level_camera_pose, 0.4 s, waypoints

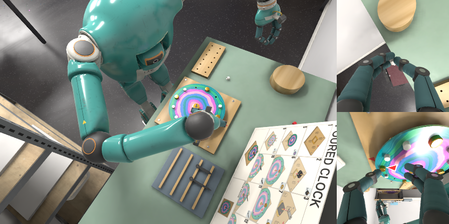R 81 668 284, 21 86 46, -92 1 39, 50, tips 0 -34 145, 12 33 147, -12 33 147. L 344 638 599, 31 92 -23, -89 20 -41, 0, tips 0 10 145, 12 -4 145, -12 -11 147. Base. Camera 1594, -9 90 42, 100 10 0
R520667321521586546408501539050t500500500i500500500m500500500 L586660400531592477411520459000t500500500i500500500m500500500 B500500500

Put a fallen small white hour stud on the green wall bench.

L582666391528574438406533497000t500496498m500508497
